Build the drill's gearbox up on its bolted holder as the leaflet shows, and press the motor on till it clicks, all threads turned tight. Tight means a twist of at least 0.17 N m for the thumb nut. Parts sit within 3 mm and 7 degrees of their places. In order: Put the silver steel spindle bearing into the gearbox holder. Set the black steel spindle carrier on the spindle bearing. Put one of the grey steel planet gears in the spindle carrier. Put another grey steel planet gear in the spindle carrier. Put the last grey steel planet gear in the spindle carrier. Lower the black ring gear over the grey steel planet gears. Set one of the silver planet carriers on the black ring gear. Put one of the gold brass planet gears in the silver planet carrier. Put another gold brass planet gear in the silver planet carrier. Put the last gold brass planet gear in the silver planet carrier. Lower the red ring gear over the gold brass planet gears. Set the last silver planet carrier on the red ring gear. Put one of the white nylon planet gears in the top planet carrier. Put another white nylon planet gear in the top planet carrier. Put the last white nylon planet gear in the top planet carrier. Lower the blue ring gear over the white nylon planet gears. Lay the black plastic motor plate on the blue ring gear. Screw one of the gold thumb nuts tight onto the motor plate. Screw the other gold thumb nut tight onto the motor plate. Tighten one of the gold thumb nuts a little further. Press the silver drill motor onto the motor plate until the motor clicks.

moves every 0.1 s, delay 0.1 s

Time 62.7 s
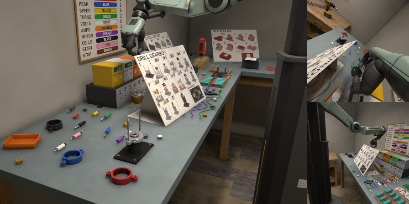C520 R481551543500600501455500411020t522529630i523581631m508555576r487552567e567493534

B495500506
B490500516
B484500528
R498499493 B478499539
B472499548
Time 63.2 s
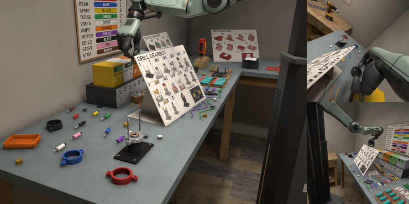C520 R477551529500600500461499408020t522529630i523581631m508555576r487552567e564493526

B468499553
B466498558
R501499500 B464498563
B463498562
B463498561
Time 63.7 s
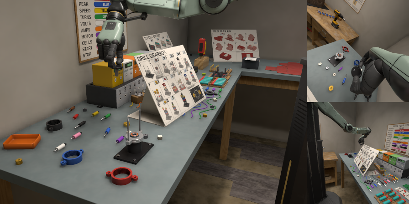C520 R467551468500600500484500401020t522529630i523581631m508555576r487552567e552493483

B465498559
B468498555
B472498547
R501499503 B477499538
B483499528
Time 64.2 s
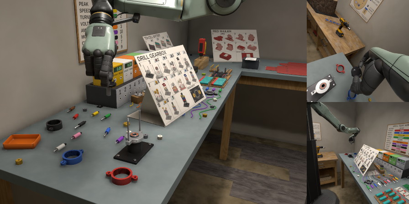C520 R470551420500600500502500400020t522529630i523581631m508555576r487552567e550493454

B488499519
R500500503 B494499509
hold
R500499503
R500499502499500500500
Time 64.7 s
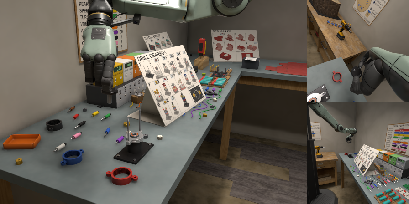C520 R472551409500600500507500400020t522529630i523581631m508555576r487552567e551493444

hold
hold
R504500501500504500500
R507501504500508500500
R510502506500512500500
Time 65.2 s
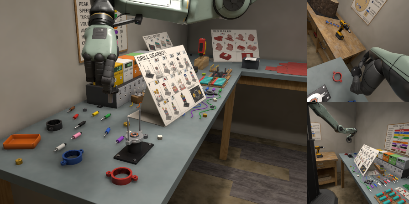C520 R474551410500600500501500400020t522529630i523581631m508555576r487552567e554497445

R513503506500515500500
R514504507500516500500
R513505508500517500500t500510496
R512505509500518500500
R511506509500518500500
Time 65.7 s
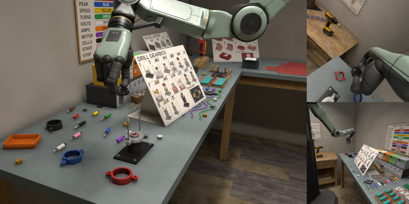C520 R480553414500600500473500404020t522529630i523581631m508555576r487552567e566510447

R509506510500518500500
R508507510500518500500
R507508510500517500500
R506508511500517500500
R504509512500518500500
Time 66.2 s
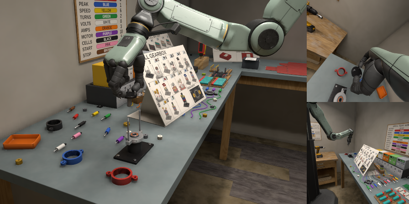C520 R484557420500600499441499419020t522529630i523582631m508555576r487552567e581520448

R503510512500518500500
R502511512500517500500
R501512513500517500500
R500513514500518500500
R499515514501518500500
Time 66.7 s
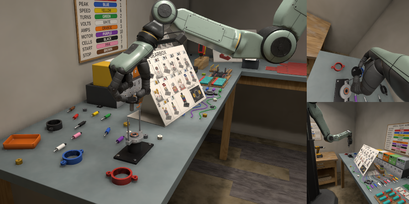C520 R485564428500600499415499447020t522529630i523582631m508555576r487552567e592526448

R498519514501518500500
R497523514500517500500
R496529513500516500500
R496533512501514501500
R497530508501509501500
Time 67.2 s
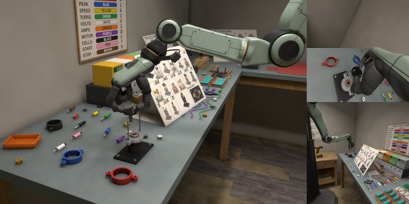C520 R484576434501600499403500474020t522529630i523582631m508555576r487552567e596528448

R499522503
R500512500
hold
hold
R500499500
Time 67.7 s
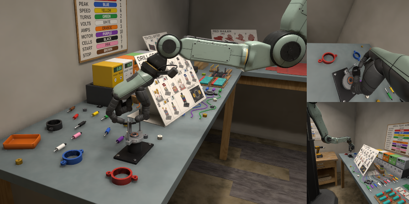C520 R483584436500600499402500479020t522529629i523582631m508555576r487552567e598528448

hold
hold
R500500500500501500500
R499499499
hold
hold
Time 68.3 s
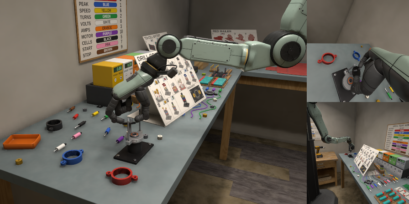C520 R482584436500600499402500480020t522529629i523582631m508555576r487552567e597528448

hold
R504501506
R508503511501499500500
R509505511
R507505510
R504505506
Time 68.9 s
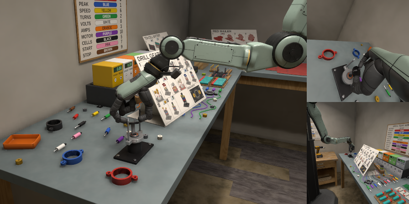C520 R486586440500600500402500479020t522529629i523582631m508555576r487552567e600529449

R501506501
R500509498
R501511496
R502514495
R503518495500500499500
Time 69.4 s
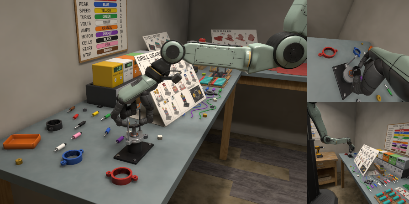C520 R486589440499600500402499479020t522529629i523582631m508555576r487552567e601529449

R503516497
hold
R502502500i501492498
Ri501493498
Rt500501500
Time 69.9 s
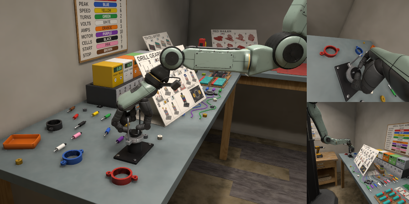C520 R486594438500600500402500479008t523538626i524577629m508555576r487552567e601529448

Rt500497501i501497498m500499503r500499503
Rt500492503i500505500m500498509r500497508
Rt499488503i498511500m500499508r500499508
Rt499489502i498512501m500499509r500497509
Rt499492500m499500506r500499506
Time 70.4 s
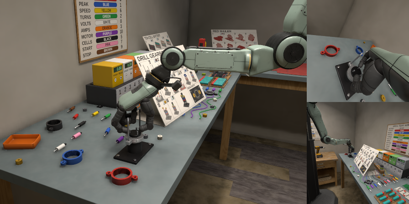C520 R487594439500600500402500479019t522530629i523584630m508553584r487550575e601529448

Rt500496500i500503500
Ri500499500
R500500500500499500500i500499500m500500501
R500500500500495500500
R500501499500490500500
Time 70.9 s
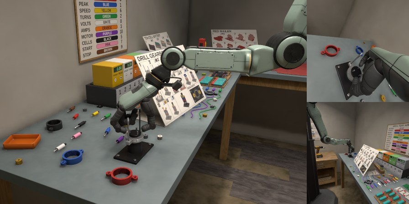C520 R487594439500600500403500478027t522524629i522588630m507552589r487549580e601529449

R500501498500487500500
R500501499500487500500
R500501499500488500500
R500501499500489500500
R500500499499493500500
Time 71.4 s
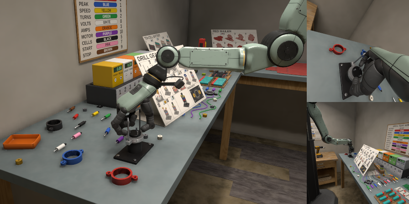C520 R487595438500600501410500456027t522524629i522588630m508552590r487549580e597528450

hold
R500500500500500500500
hold
Rt500502500i500498500
Rt500505500i501495500
Rt500509500i501492500
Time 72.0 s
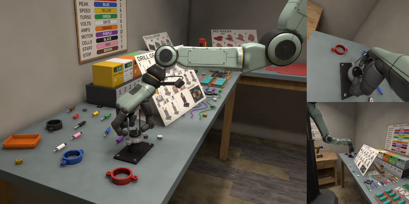C520 R487595438500600500412500452026t522525629i522587630m508552590r487549580e596527451

Rt500511500i501490500
Rt500500499i500499499m500500499r500500499
Rt501503498i501496498m500500497r500500497
Rt501506496i501493496m500500496r500500496
Rt501507497m500500496
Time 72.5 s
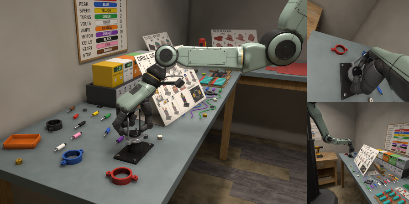C520 R487595438500600500412500452020t522529629i523583630m508552589r487549579e596527451

Rt500510497i501491497m500500496r500500497
Rm500500496r500500497
R500500500500501500500m500500496r500500497
R500500501500505500500m501500496r500500497
R500500501500510500500m501500496r500501497
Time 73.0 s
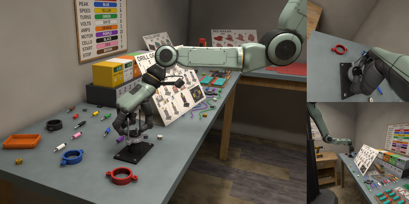C520 R487595438500600500412500453019t522529629i523583630m508553582r487549574e596528451

R501500500500513500500
R501500499500514500500m500501497r500501497
R501501500500513500500
R500500500500512500500
R500500500501507500500t501509497m500501499r500501498
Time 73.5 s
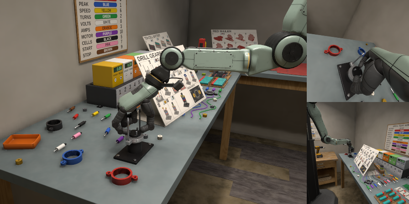C520 R487595438500600500403500474020t522529629i523583630m508553577r487550569e600529449

hold
R500501500500500500500
hold
Rt500507498i501493498r500501500
Rt500502499i500498499r500501500
Rt500499500i500501500r500499500
Rr500499500
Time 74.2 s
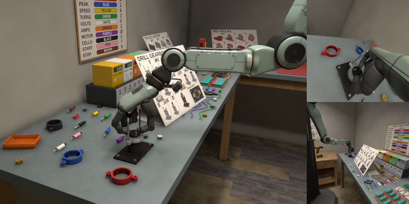C520 R487595438500600500402500480020t522529629i523583630m508554576r487551567e601529448

Rt500498500i500501500
R500500500t500498500i500502500
Rt500496500i499504500
Ri499504500
Rm500499505r500499505
Rm500498509r500499506
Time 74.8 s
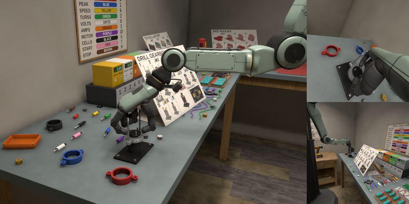C520 R487595438500600500402500480027t522524629i522588630m508554576r487551567e601529448

Rm500498509r500499506
R500500500500495500500m499500507r500499507
R500500500500489500500m499500505r500499506
R500500500500487500500
R499499500500487500500m500500502r500500502
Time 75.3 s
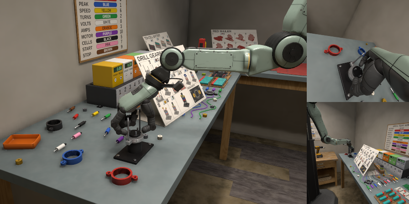C520 R487595438500600500405500470027t522524629i522588630m508552588r487548578e600529449

R499499500500487500500r500500501
R500500500499488500500
R500500500499492500500
hold
hold
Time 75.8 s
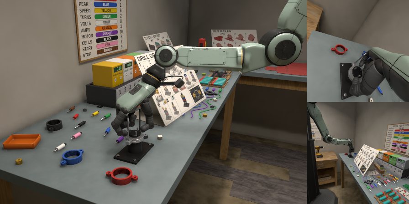C520 R486595438500600500413500451027t522524629i522588630m508553589r487548579e596527451

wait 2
Rt500502500i500499500
Rt500506500i501495500
Rt500509500i501492501
Rt500511500i501490501
Rt500500499i500500499
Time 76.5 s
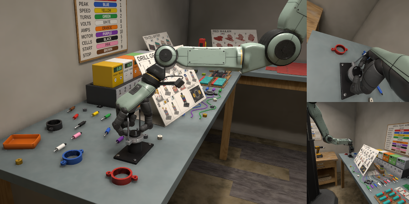C520 R486595438500600500412500452019t522529629i523583631m508553589r487548579e596527451

Rt501503497i501497497m500500497r500500497
Rt501506496i501494496m500500496r500500496
hold
Rt500509498i501492498m500500496r500500497
Ri501491498m500500496r500500497
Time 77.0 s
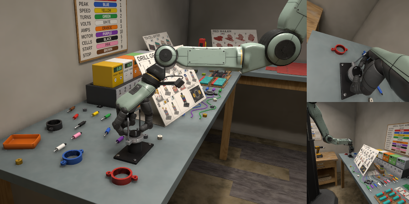C520 R487595438500600500412500452019t523529628i523583630m508553585r487548576e596527451

R500500500500501500500r500500497
R500501500500506500500m500500496r500501497
R501501500500511500500r500501497
R501501500500513500500m500500496r500501497
R501501500501513500500
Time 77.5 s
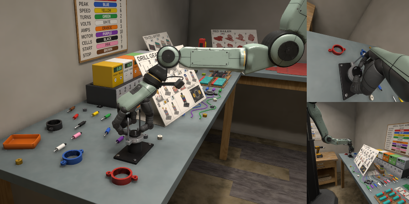C520 R487595438500600500408500462019t522529629i523583630m508553580r487549571e598528450

R501501500501513500500m501501497r500501497
R500501500500512500500
R500501500500508500500
Rr500501499
hold
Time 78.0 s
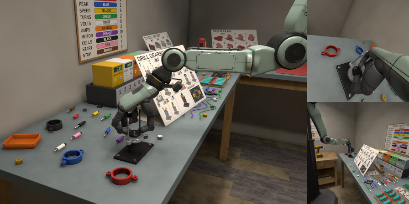C520 R487595438500600500402500481020t522529629i523583630m509554576r487551567e601529448

hold
Rt501505499i501496499
Rt500499500i500499500r500499500
Ri500501500
hold
Rt500498500i500502500
Ri500502500
Rt500497500i500504500
Ri500503500m500500501r500500501
Rm500499506r500499506
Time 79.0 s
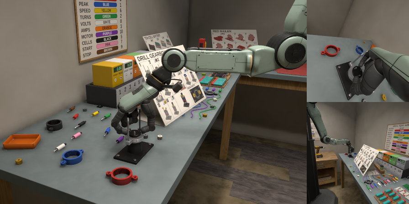C520 R487595438500600500402500481024t522527629i523586630m509554576r487550567e601529448

Rm499500507r500498509
R500494500m499500507r500498509
R500485500i500499500m499500507r500499506
R500475500m500499506r500500504
R500467500
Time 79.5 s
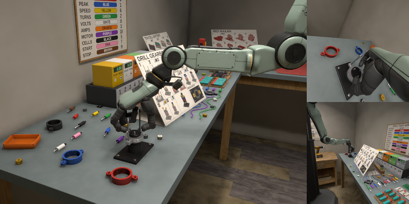C520 R487592438500600500402500481026t522525629i523587630m508553585r487548577e602529448

R500464500m500500502
R500464500
R500468500
R500475500
R499484500
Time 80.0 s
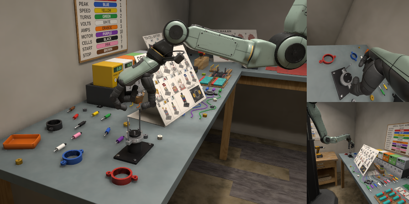C520 R487573438499600500402499481025t522525629i523587630m508553589r487548579e601529448

hold
R500499500
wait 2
Rt500500501i499502502
Rt501494509i498509511
Rt501481518i497523518
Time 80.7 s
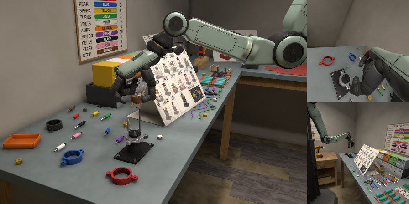C520 R487569438500600500402500481025t522525629i522587631m508553589r487548579e600529448

Rt499469517i498530515
Rt500468509i500524507
Rt497480501
Ri500506499
Rt498497499
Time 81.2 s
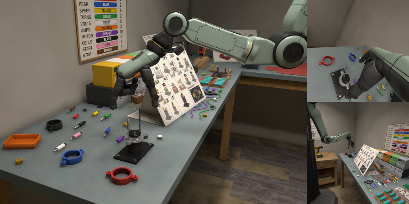C520 R487569438500600500402500481079t521489648i520622649m508553589r487548579e600529448

Rt499499500
Rt499506501i500494501
R501498503501502500500t500511502i500490502
R503495506501505500500t500513501i500488501
R504498510502508500500t500512500i500489500
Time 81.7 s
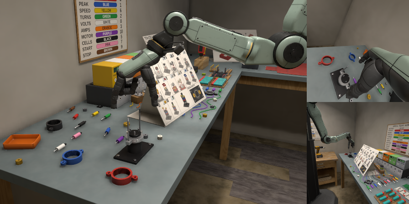C520 R487568439500600501401500483070t520495649i520617650m508553589r487548579e600529448

R505504514504511500500t500510500i500489500
R507512518505513500500t500510500i500490500
R508517520506515500500t500510500i500489500
R508520521506516500500t500511500i500489500
R508523521506516500500t500510500i500489500
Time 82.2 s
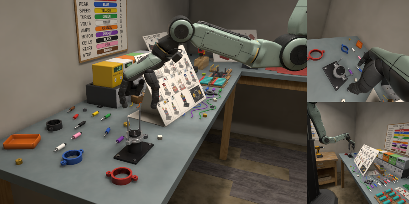C520 R491575450501600510401500510043t520513649i520597650m508553589r487548579e606531447

R507527521506516499500t500510500i500489500
R507531521506516499500t500509500i500489500
R506534519505514499500t500509500i501489500
R505536516505511499500t500510500i500495500
R504531510504507499500t500508500i500495500
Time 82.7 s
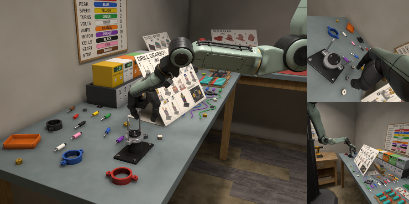C520 R494590460507598517407500536023t520526649i520583650m508553589r487548579e607531447

R502523504502504500500t500502499i500495499
R501513501t500499500i500499500
R501505500500500500500t500499500i500499500
R500501500t500506499i500496499m500500499r500500499
Rt500501500i499500500m500500501r500500501
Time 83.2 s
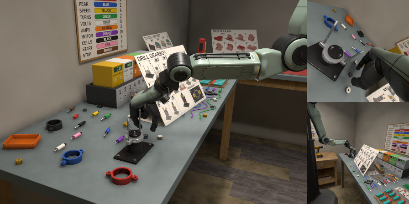C520 R495599462508598519409500541017t520530649i520580650m508553589r487548579e605531447

Rt500501500i500499500
R500504500t500504499i500496499m500500499r500500499
R501509499500501500500t500501500i500501500m500500501r499500500
R501511499m500500501r499500500
R500511500t500498501m500500501r500500501
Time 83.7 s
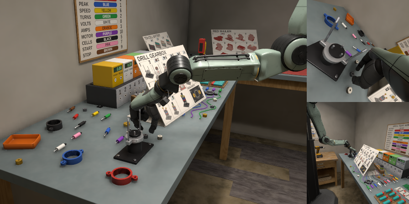C520 R495602462509598519409500541011t520534648i521577649m508552589r486548579e605530447

R500510500
R500509500
R500506500
hold
hold
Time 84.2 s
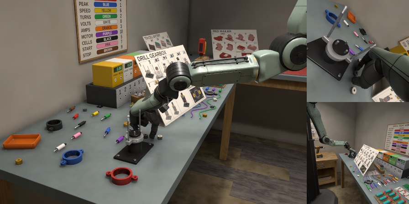C520 R495606462509598519409500541014t520533649i521579650m508553590r487548580e604530447

Rt500504500i500499500
Rt500506500i500496500
hold
Rt500506500
Rt500505500i500496500
Rt500505500i500496500
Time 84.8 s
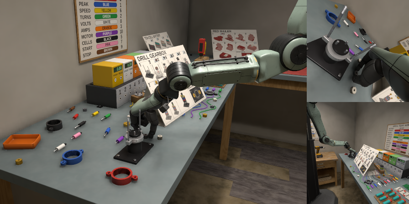C520 R495606462509598519409500541006t519538649i521576650m508552590r487548580e604530447

Rt500506499i500496500
R500501500t500501500
Rt501504499i501496499m500500499r500500499
Rm500500496r500500497
Rt501506499i501495499r500500496
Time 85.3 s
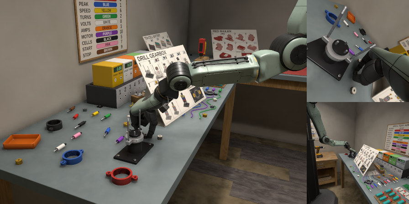C520 R495606462508598519409500541002t519541649i521574650m508552589r487548579e604530447

Rm500500496
R500499500m500500496r500500497
R500496500
R500492500t500504498r500501498
R500489500
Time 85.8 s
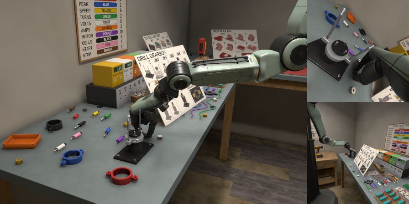C520 R495604462509598519409500541002t520542649i521574651m508553583r487549574e604530447

R498487500
R493484501
R485480501
R474478501
R466477499
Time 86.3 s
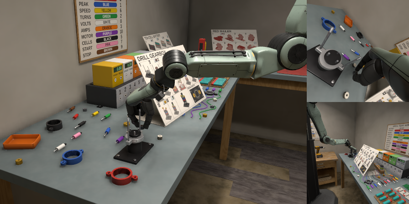C520 R488595462508598519409500541002t519542649i521574651m508553583r487549574e599528447

R464480495
R468483490
R477485485
R488487479
R501489472
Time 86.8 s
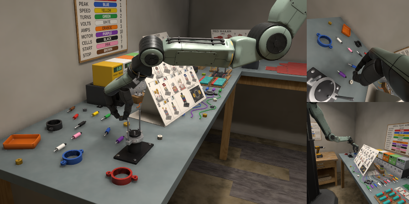C520 R474586457509598519409500542002t519542648i521574651m508553583r487549574e585522445

R511491467
R518494467
R520496472
R517498480
R511499488
